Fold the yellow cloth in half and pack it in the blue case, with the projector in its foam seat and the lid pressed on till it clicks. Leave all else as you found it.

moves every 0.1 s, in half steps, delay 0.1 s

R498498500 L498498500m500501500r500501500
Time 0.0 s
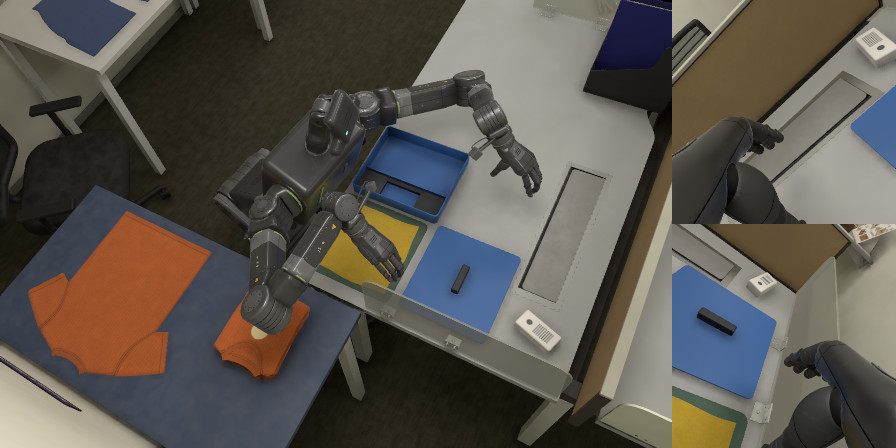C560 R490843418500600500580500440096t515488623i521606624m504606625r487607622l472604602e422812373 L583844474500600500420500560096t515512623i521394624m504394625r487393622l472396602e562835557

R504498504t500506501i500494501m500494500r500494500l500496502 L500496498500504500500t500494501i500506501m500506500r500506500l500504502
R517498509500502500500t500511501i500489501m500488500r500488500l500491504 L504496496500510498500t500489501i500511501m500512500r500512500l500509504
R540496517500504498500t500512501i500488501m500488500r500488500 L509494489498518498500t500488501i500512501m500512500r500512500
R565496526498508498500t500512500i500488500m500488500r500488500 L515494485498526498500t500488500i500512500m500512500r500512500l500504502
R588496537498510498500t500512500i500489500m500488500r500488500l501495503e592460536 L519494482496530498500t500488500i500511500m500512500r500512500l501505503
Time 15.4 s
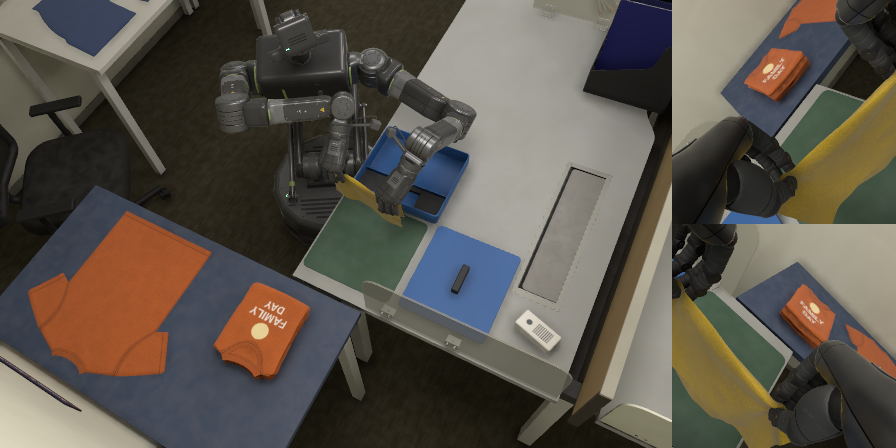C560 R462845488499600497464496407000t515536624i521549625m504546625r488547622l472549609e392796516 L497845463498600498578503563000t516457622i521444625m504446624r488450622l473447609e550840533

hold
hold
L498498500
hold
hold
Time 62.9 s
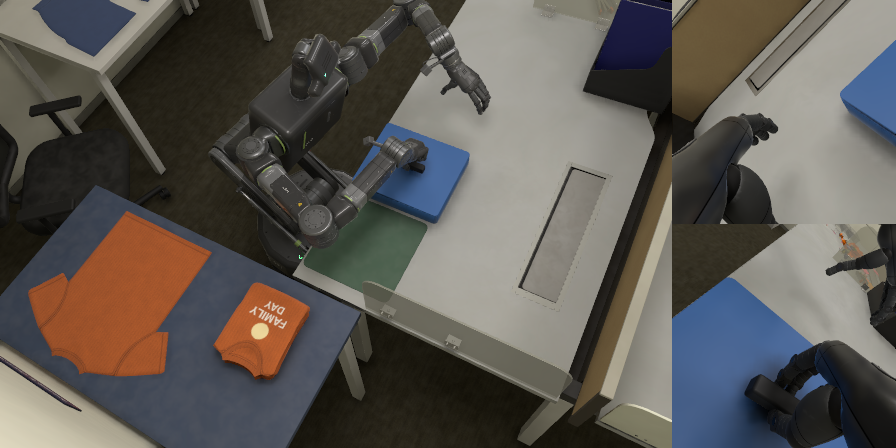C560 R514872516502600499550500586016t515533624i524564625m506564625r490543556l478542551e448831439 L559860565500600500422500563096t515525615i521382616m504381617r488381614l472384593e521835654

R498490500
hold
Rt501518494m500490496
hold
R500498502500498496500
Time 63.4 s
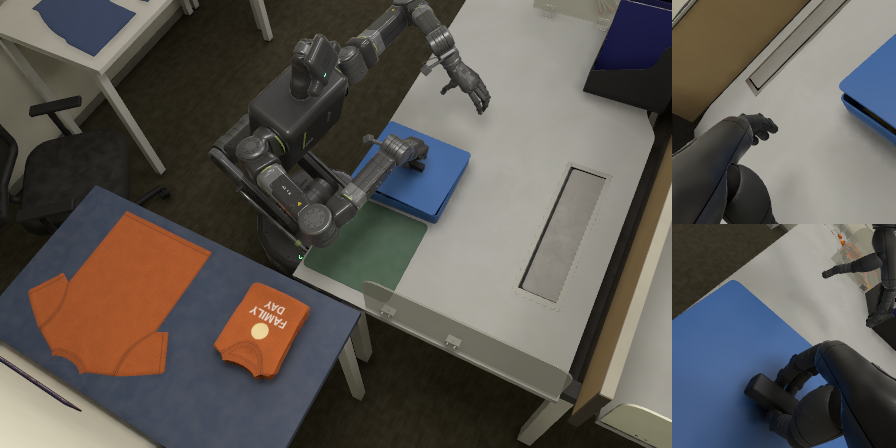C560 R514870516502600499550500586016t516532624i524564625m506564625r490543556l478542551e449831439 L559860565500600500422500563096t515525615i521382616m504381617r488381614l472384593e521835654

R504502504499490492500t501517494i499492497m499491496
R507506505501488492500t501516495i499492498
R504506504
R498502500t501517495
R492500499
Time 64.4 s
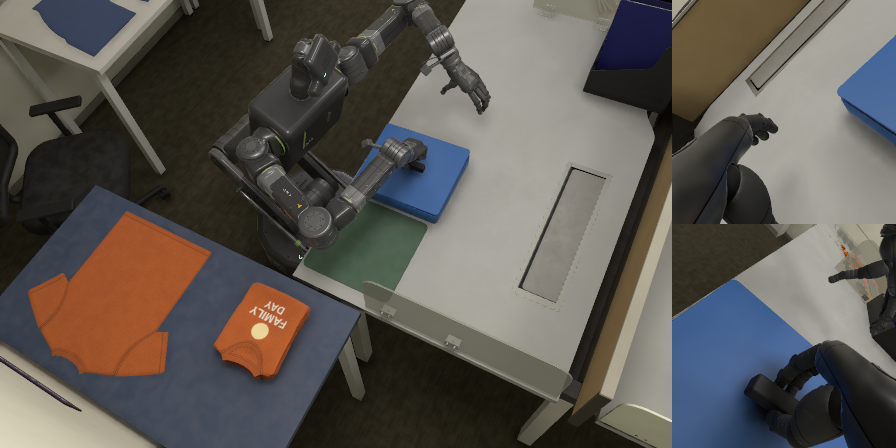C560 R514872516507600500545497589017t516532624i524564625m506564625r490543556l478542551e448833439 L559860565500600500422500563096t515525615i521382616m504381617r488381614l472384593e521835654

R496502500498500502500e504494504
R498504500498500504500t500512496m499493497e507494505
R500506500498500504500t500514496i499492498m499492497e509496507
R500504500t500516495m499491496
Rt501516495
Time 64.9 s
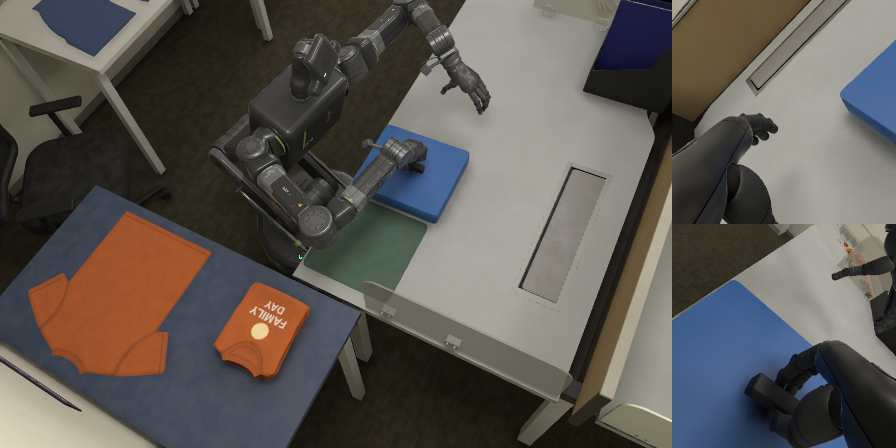C560 R514873516504600499546499589017t516532624i524565625m506564625r490543556l478542551e448833439 L559860565500600500422500563096t515525615i521382616m504381617r488381614l472384593e521835654

hold
hold
R498506498
R498514498
R498520498
R498526498
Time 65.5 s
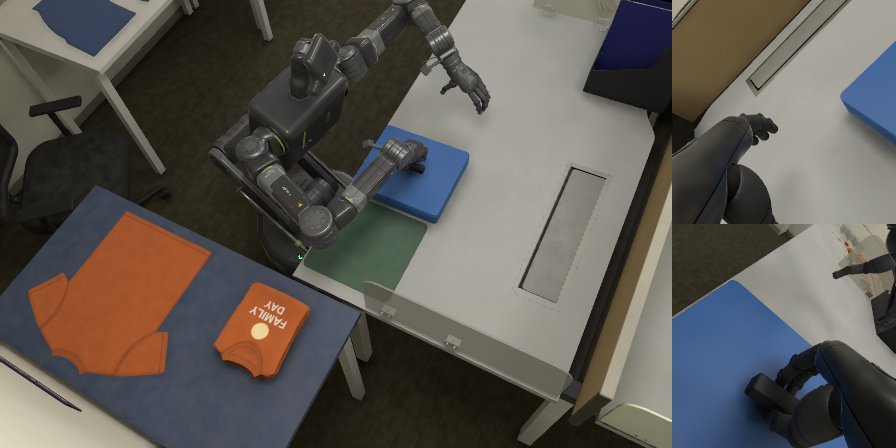C560 R514874516505600499546499589017t516532624i524564625m506564625r490543556l478542551e449833439 L558860565500600500422500563096t515525615i521382616m504381617r488381614l472384593e521835654

R498530498
R498532498t501517494i499492497
Rt501518494i498491498
Rt501520493i498490497m500490496
R498524498t502524491i498488496m500488495
R498514498
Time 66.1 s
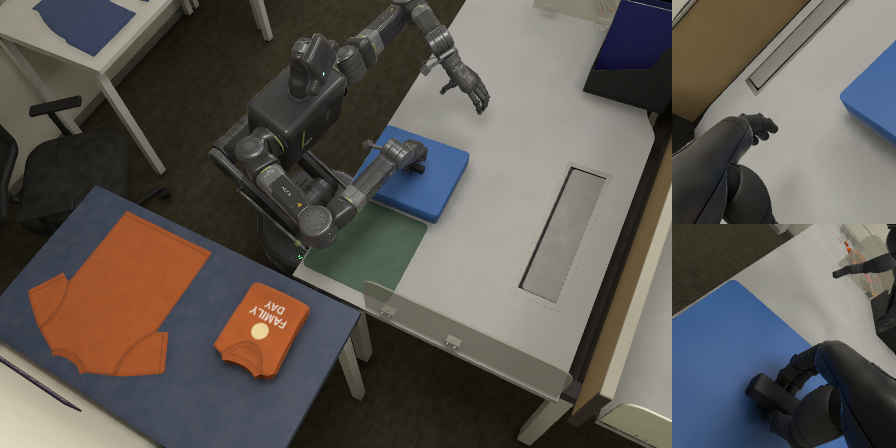C560 R514874516505600499546499589017t515532623i523564625m506564624r490543556l478542551e449834439 L558860565500600500422500563096t515525615i521382616m504381617r488381614l472384593e521835654

R498504498t502525490
R498496498
R498492498
R498490498
Rt502524491
Rt502522492
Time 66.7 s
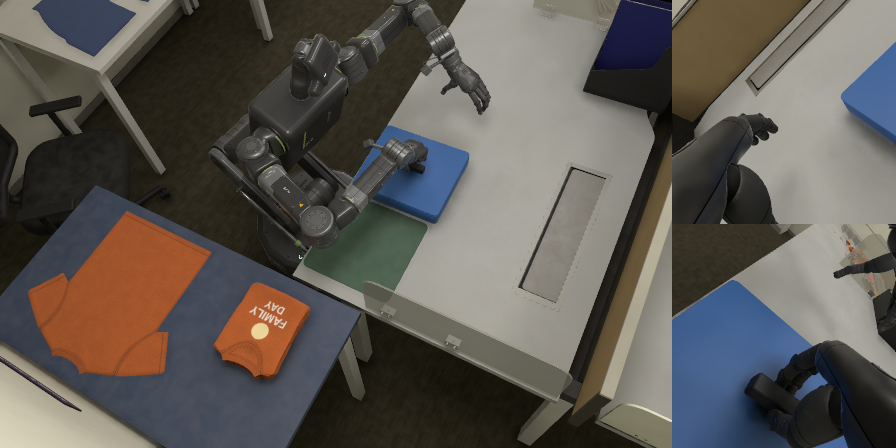C560 R514874516504600499546500589016t516533623i523564625m507564625r490543556l478542551e449833439 L559860565500600500422500563096t515525615i521382616m504381617r488381614l472384593e521835654

Ri499489497m499489496
R498492500500500500500t501520493
Rt501518494i499490497m499490496
Rt500516494i498490497m499490496
R498494500t500509497i499495498m499495498
Rt500501500i501500500m501500500
Rt500499500i500501500m500501500
Rt500499500i500502500m500502500
Rt500499500i500502500m500502500
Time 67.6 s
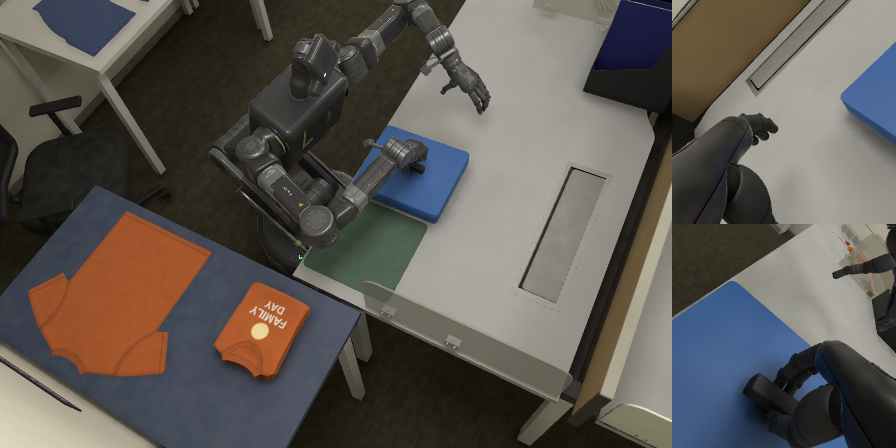C560 R514873516504600499546500589020t516530624i524566625m507566626r490543556l478542551e449833440 L559860565500600500422500563096t515525615i521382616m504381617r488381614l472384593e521835654

Rt500498500i500503500m500503500
Rt500491500i500507500m500507500r500500503l500499503
Rt499491500i500505500r500499504
Rr500498507l501498506
Rl501499503
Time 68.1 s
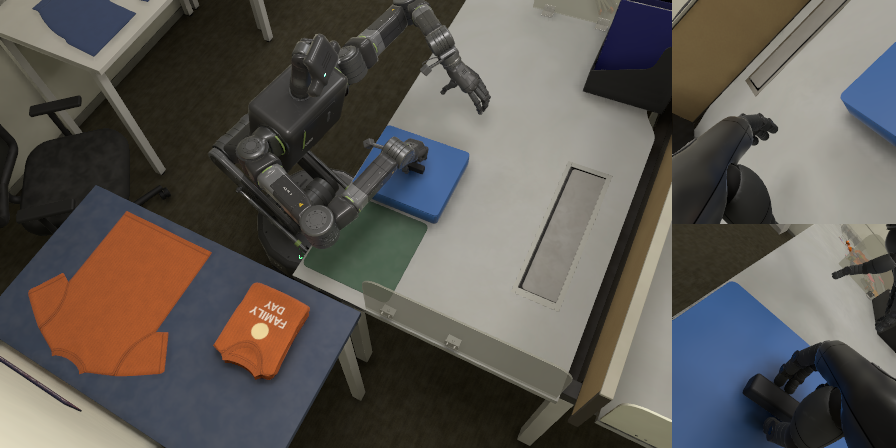C560 R514873516504600499546500589035t516522624i524573625m507573626r490542559l478541554e449833440 L559860565500600500422500563096t515525615i521382616m504381617r488381614l472384593e521835654

R498492498r500501503l500500503
R498482498r500500502l500500502
R496462500r500500502
R492440503e500464504
R477424508r500500501l501500501e496452502
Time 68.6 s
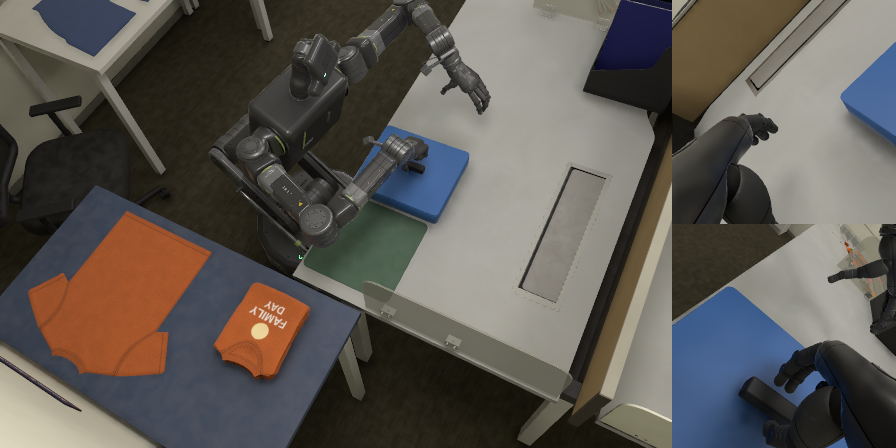C560 R514869516504600499546500589037t515521624i524573625m507574626r490541565l478540558e449832440 L559860565500600500422500563096t515525615i521382616m504381617r488381614l472384593e521835654

R455422518r500499501e488450497
R438428524
R432430526l500499501
R440444523
R455462518
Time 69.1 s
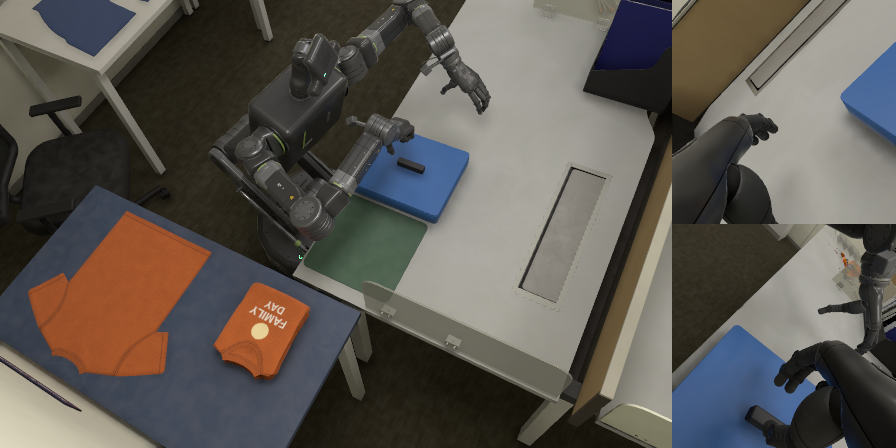C560 R502851521504600498546499589037t515521624i524573625m507574626r490540566l479539559e446820439 L559860565500600500422500563096t515525615i521382616m504381617r488381614l472384593e521835654

R475478510
R488490503
hold
hold
hold
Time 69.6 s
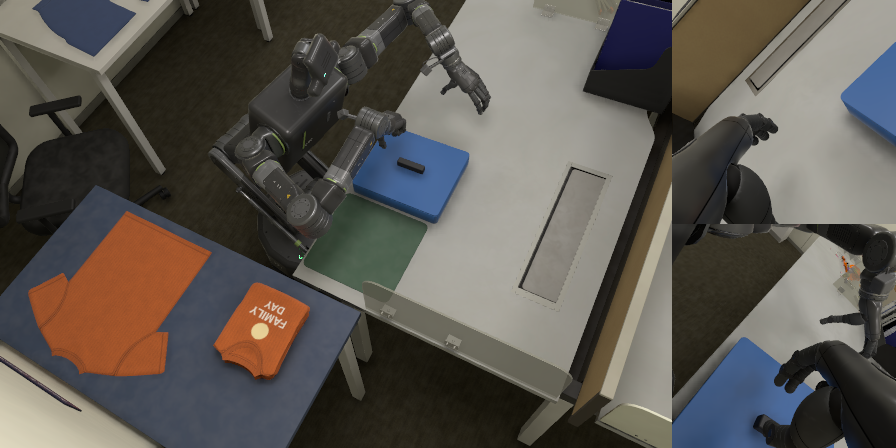C560 R498847523504600499546500589037t515521624i524573625m507574626r490540566l478539560e444817439 L559860565500600500422500563096t515525615i521382616m504381617r488381614l472384593e521835654

hold
hold
hold
hold
hold
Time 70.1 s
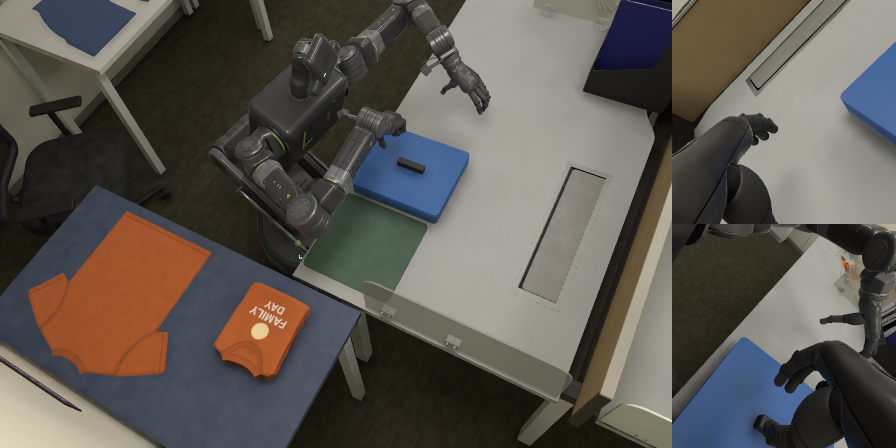C560 R498847523504600499546500589037t515521624i524573625m507574626r490540566l478539560e444817439 L559860565500600500422500563096t515525615i521382616m504381617r488381614l472384593e521835654

done
